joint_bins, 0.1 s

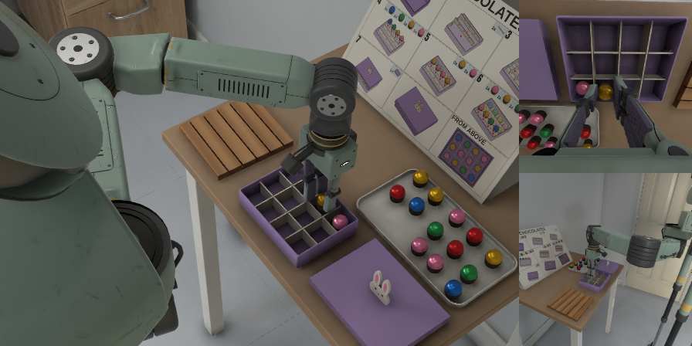R joints -76 98 90 119 83 86 136, 634 117 58, 0 0 -100, -1 100 0, 25. Torso joints 617. Base. Camera 99 -472 1054, 36 53 -76, 82 -57 0

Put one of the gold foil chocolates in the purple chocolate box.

128 128 129 128 129 127 128 50 128 128 128 128
